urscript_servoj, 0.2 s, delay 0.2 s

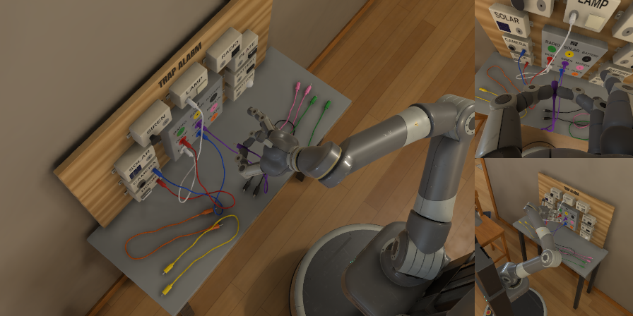R joints 59 53 127 118 120 -88 -7, 571 178 307, 75 18 -63, 31 -94 10, 5, tips 0 -13 160, 30 94 176, 0 15 161, -30 94 176. Torso joints 497. Base. Camera 234 574 1490, 26 -28 -92, -70 -71 3
servoj([1.0362, 0.9227, 2.2139, 2.0534, 2.1011, -1.5335, -0.1235])
rq_move(247)
set_thumb([0.000, -0.013, 0.160])
set_index([0.030, 0.094, 0.176])
set_middle([0.000, 0.015, 0.161])
set_ring([-0.030, 0.094, 0.176])
set_torso([0.497])
set_base([0.000, 0.000, 0.0000])

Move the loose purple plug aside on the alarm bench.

servoj([0.7369, 0.6454, 1.9318, 1.7439, 2.1196, -1.5527, 0.0113])
rq_move(255)
set_thumb([0.000, 0.007, 0.145])
set_index([0.030, 0.094, 0.177])
set_middle([0.000, -0.016, 0.139])
set_ring([-0.030, 0.094, 0.177])
set_base([0.000, 0.000, 0.0001])
